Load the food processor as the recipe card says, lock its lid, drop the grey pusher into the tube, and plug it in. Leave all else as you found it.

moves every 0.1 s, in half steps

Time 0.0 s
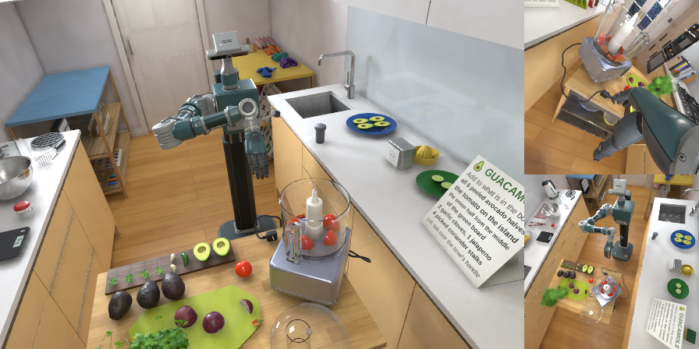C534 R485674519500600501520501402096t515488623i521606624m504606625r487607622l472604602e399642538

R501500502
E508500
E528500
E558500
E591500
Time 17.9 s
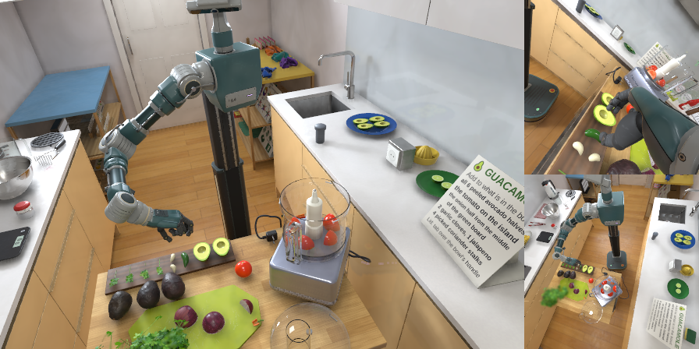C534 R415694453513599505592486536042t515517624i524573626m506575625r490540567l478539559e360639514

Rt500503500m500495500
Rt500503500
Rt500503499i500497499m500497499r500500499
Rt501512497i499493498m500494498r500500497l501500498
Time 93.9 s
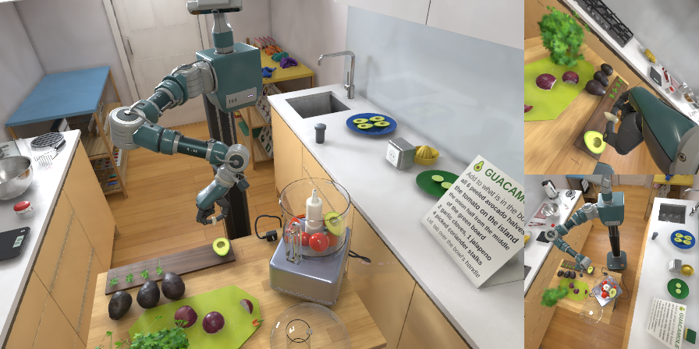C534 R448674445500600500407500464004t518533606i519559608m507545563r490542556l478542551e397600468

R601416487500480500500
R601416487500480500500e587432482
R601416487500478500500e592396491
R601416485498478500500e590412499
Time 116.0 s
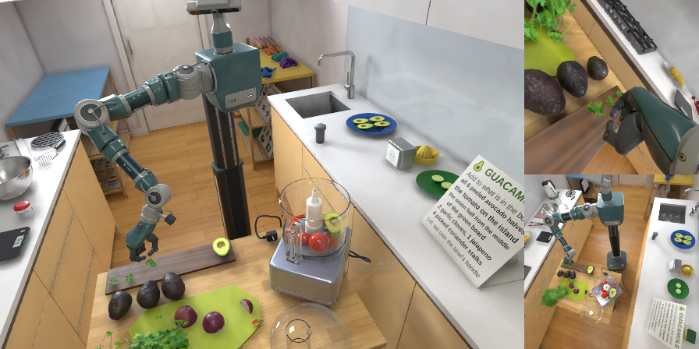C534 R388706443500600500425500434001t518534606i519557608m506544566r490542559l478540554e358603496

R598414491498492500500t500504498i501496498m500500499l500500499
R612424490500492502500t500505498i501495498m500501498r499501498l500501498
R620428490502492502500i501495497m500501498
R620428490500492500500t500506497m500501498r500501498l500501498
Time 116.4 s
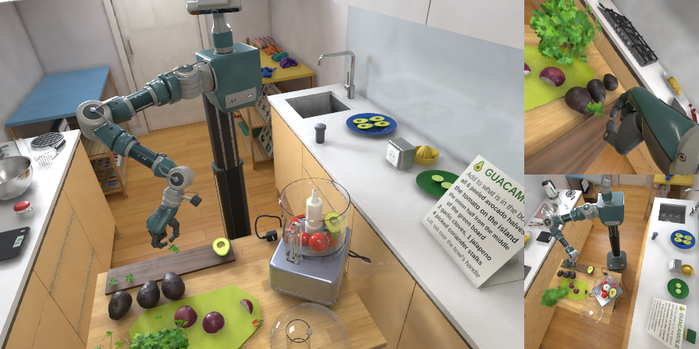C534 R412689440500600500428500430001t518534606i519556608m506545564r490542557l478541552e363603490

R618428490500490500500i501494497e552494449
R616428492500486500500t501507497m500500499e558490449
R616428490500478500500t501506497i501495497m500500499e558486453
R616428490500472500500t500504498i500497498e560484457
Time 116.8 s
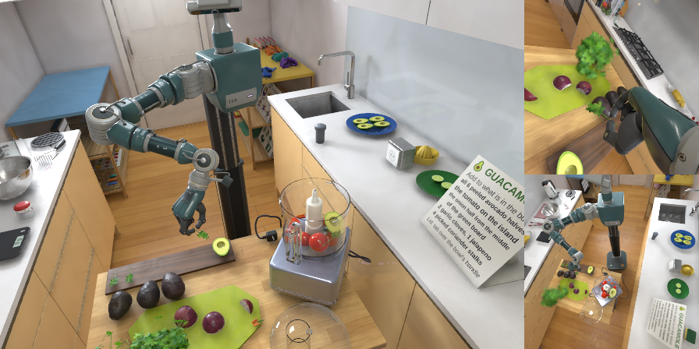C534 R437674437500600500438500421001t518534606i519556607m506545563r490543556l478542551e375601479

R616426490500462500500t500503499i500497499m500499501r500500501l501499501
R616428492500454500500m500499503r500499502l501499502
R612430492500448500500
R608432493500442500500m500500502
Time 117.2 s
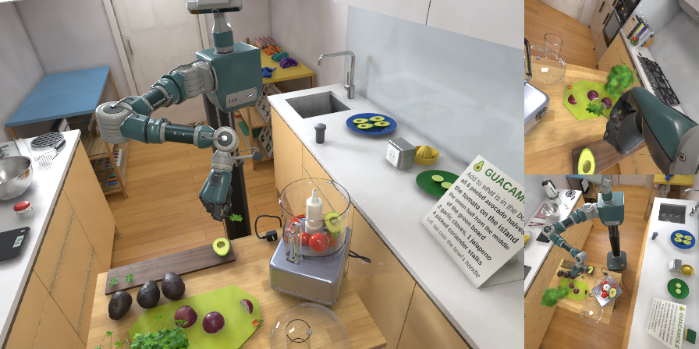C534 R458661435499600500464500407000t517534607i519556608m506544565r490542558l479541553e388597472

R604436493500438498500t500504498r500500501l500500501
R600442493500438498500e537474486
R600448493498440500500i501496498e541470486
R602456493498440500500t501505497i501496497m500500499r500500499l500500499
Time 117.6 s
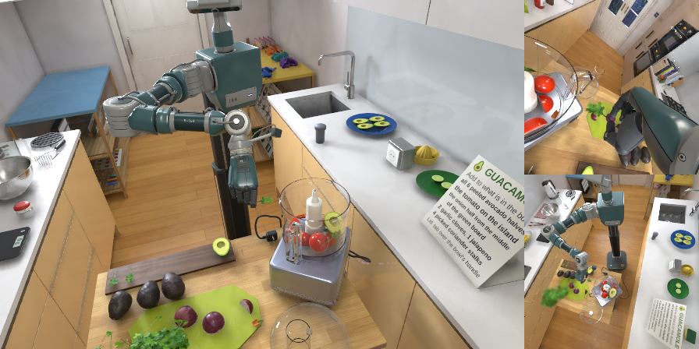C534 R483647432499600500514500401000t517534607i519556608m506544566r490542559l478541554e397591468

R606466493500438498500t501506497i501495497m500501498r499501498l500501498
R608472493500438498500
R608482493500440498500t500507497i501494497m500501498r500501498
R610490493500440498500
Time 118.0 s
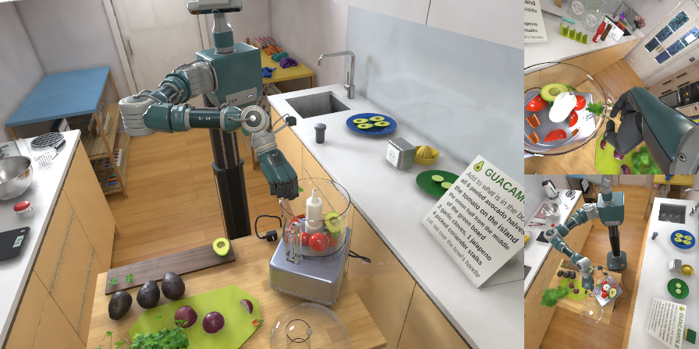C534 R503642430499600500552501415001t518535607i519556608m506545564r490543557l478542552e409590465

R612496490500438498500l500500499e578504490
R612502490498440498500
R604514491498444498500
R588530494500452500500
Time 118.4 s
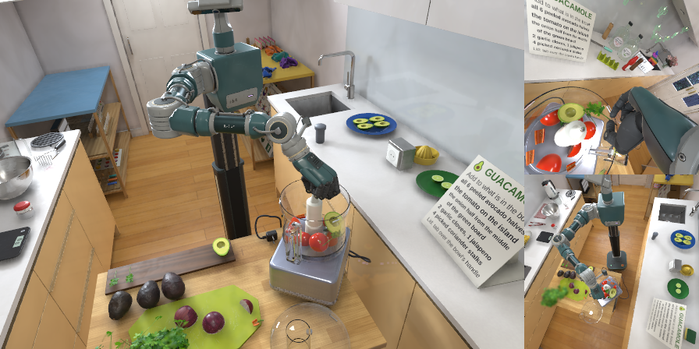C534 R529643427499600500586501449001t518535607i519556608m506545563r490543556l478542551e428592463

R556540497500470498500
R524544501500486498500
R502530502
R498512502t501505498i501496498
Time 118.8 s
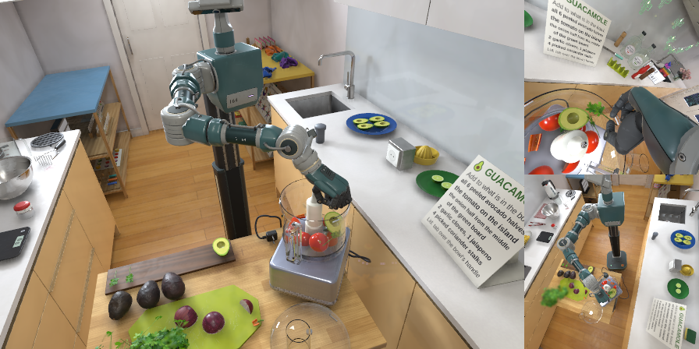C534 R534650426500600500591500459001t518535607i519556608m506545563r490543556l478542551e435598464

R500502504t500503498i500497498m500499501l501500501
Rm500499502r500499502l501499502
Rm500499503
Rr500499502l501499502
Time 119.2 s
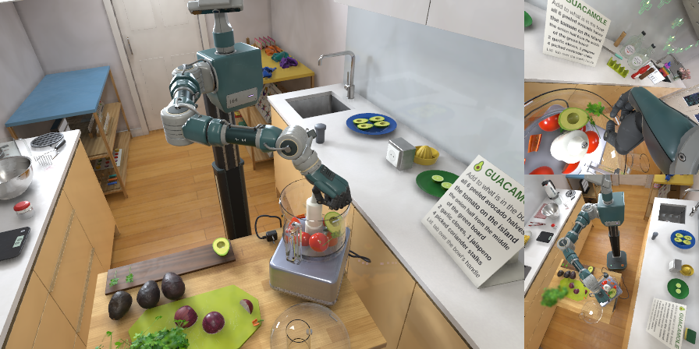C534 R535650426500600500591500458000t517535607i519556607m506544565r490542558l478541553e435598464

Rt500502499i500498499m500500501l500500501
Rt500501500i500499500m500500499r500500499l500500499
R500498504t500499500i500501500
hold
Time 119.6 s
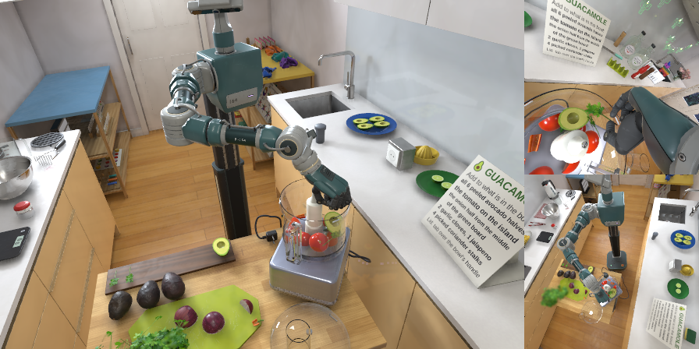C534 R534650426500600500591500458001t517534607i519557608m506544565r490542558l478541552e435598464

Rt500498500i500502500
Rt500497500i499503500
R500498504t500494500i499507500m500500501r500500501l500500501
Ri499508500m500500505r500500503l501498502
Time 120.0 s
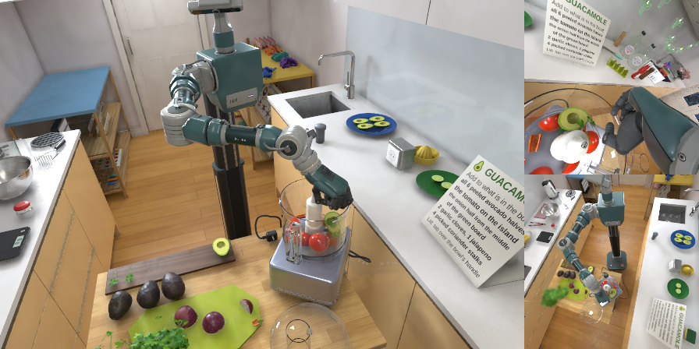C534 R535650426500600500591500458009t517529607i518562608m506544566r490542558l478540553e435598464

Rm500500506r500499503l501499505
Rm500500506
Rm500500504r500500502l500500503
R500498504m500500503r500500502l500500502
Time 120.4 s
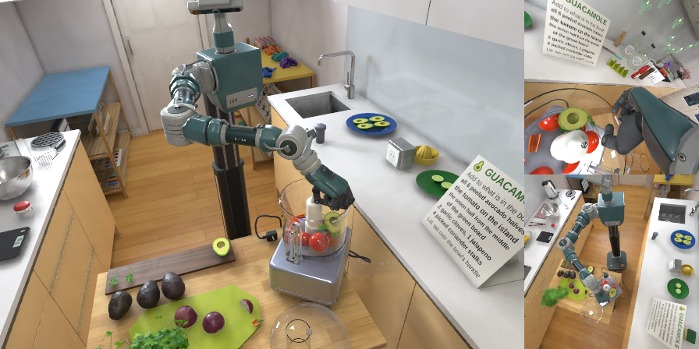C534 R534650426500600500591500458012t517527607i517566608m506544573r490541562l479539557e435598464

R498492502l500500502
R486476497r500500502l500500502
R465460486500502500500
R430468467500506500500r500500502
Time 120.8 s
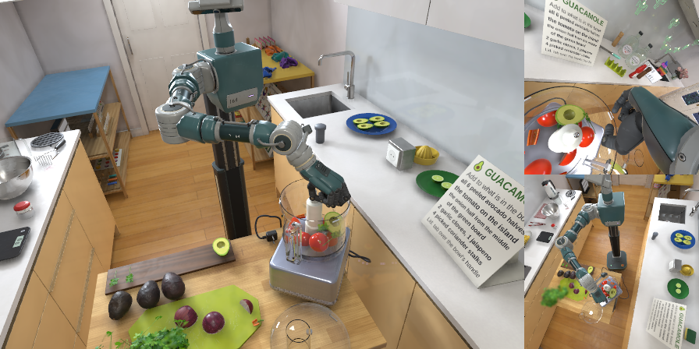C534 R531646424500600500591500458012t517527607i517566608m506544574r490541564l478539559e432596464

R399488451500508500500
R383500442500508500500r500499502e418500500
R381500440500508500500e422500504
R381498440500508502500e428502508
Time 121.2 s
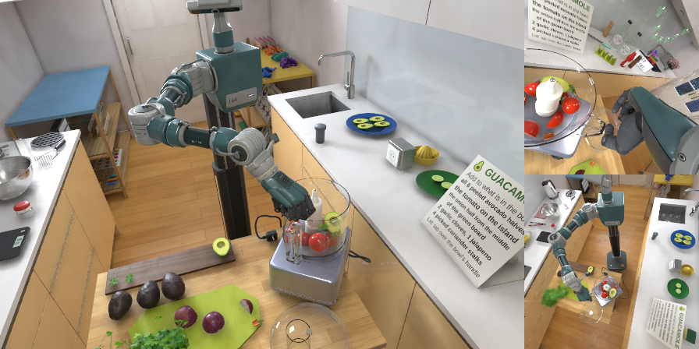C534 R504644410501600500588500452013t517527607i517566608m506544574r490540566l478539559e415596464

R381502444500508502500e432508511
R378508458500508500500e427510516
R375522478500508500500e415516524
R376538504500512502500e408516533
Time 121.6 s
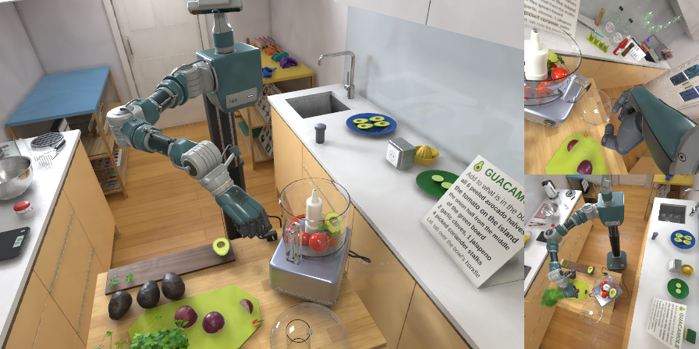C534 R477648403501600500584500446013t517527607i517566608m506544574r490540566l478539559e397598468

R379550528500518502500e400514543
R386556540500532500500e400508551
R388556542500546500500
R392554541500554500500
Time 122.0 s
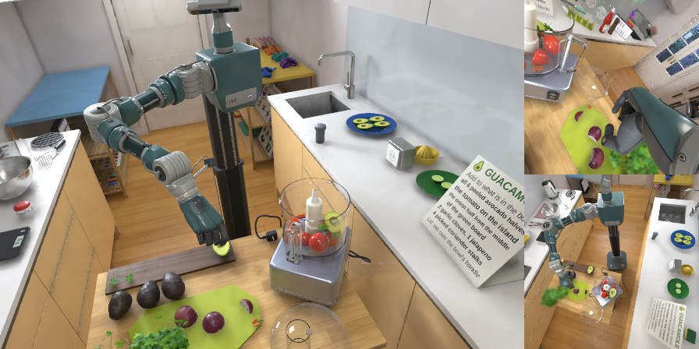C534 R452660410500600500567500426013t517527607i517566608m506544574r490540566l479539559e376600479

R396552539500558500500
R398552537500560500500
R398554537500562500500
R396554537500562500500
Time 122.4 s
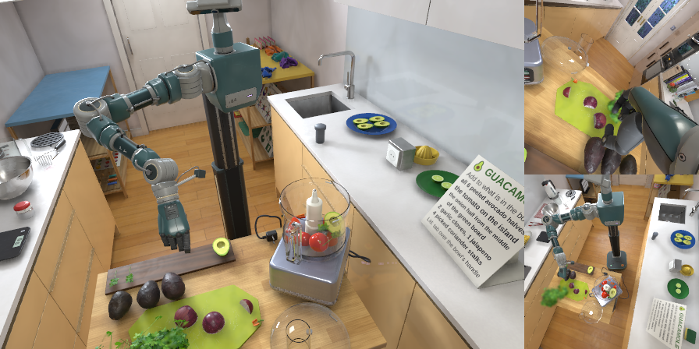C534 R430672418500600500528500404013t517527607i517566608m506544574r490540566l479539559e362600491

R396554539500562500500
R396554539500562500500
R396554537500562500500
R396552537500560500500
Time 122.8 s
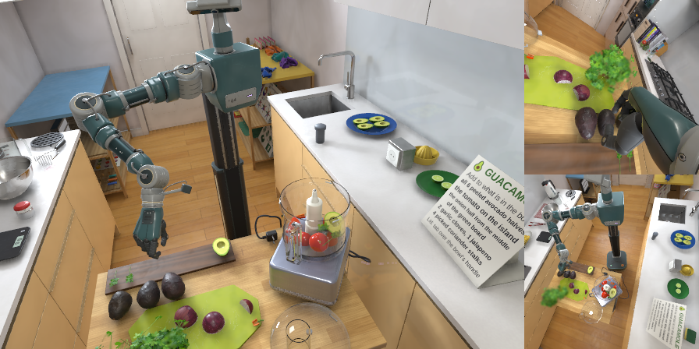C534 R410682425500600499488500401013t517527607i517566608m506544574r490540566l479539559e355599499

R396552537502560500500
R396554537502562500500
R398552537500562500500
R404550537500558500500
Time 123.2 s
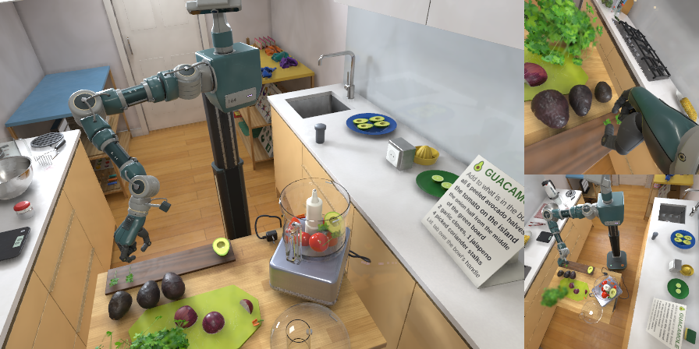C534 R387694433500600500445500416013t517527607i517566608m506544574r490540566l479539559e353598503

R412544532500550500500
R433532525500538500500
R457520518500526502500
R479510511500514502500
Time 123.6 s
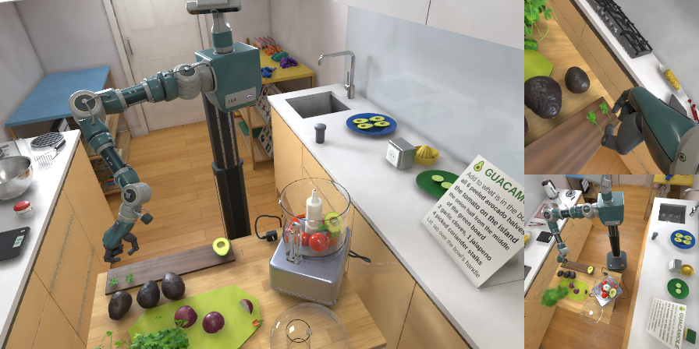C534 R371701438500600500422500437013t517527607i517566608m506544574r490540566l479539559e352598503

R494504504
R500500502500502500500
hold
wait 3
R502498502
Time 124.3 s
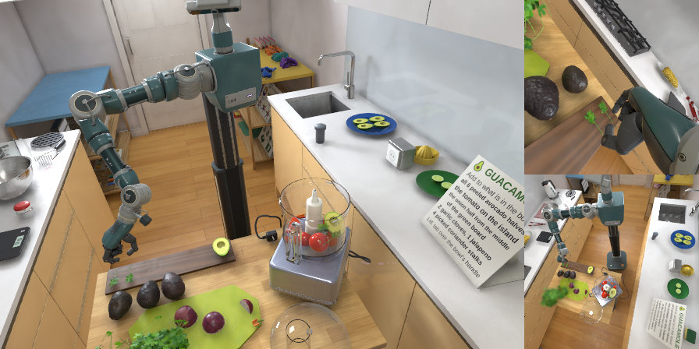C534 R371702438500600500421500438013t517527607i517566608m506544574r490540566l479539559e353599503

R504498502
hold
hold
hold
R498528508
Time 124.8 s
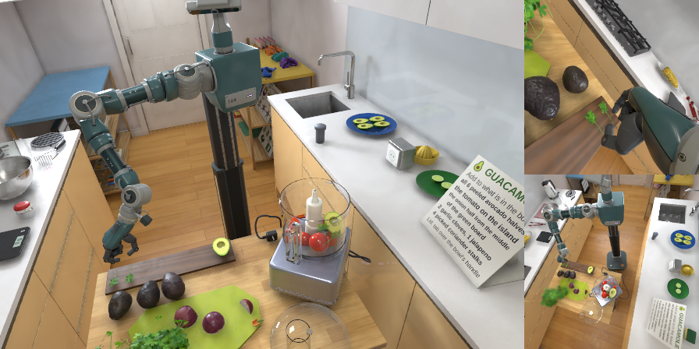C534 R371702438500600500421500438013t517527607i517566608m506544574r490540566l479539559e353599503

R497558514500502500500
R497574512
R498572508500502500500
R500558506e528528467
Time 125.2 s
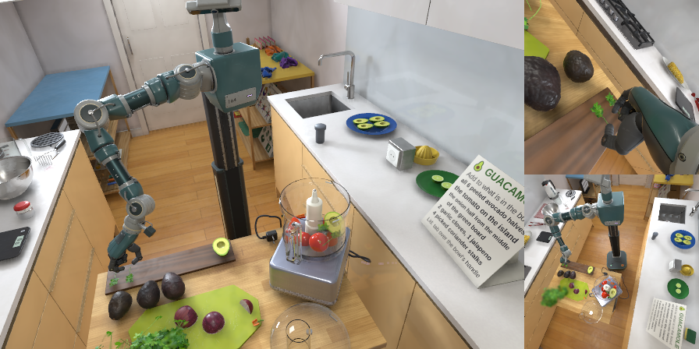C534 R370716440500600500421500439013t517527607i517566608m506544574r490540566l479539559e357604497

R500540506
R502518502
R500508506
hold
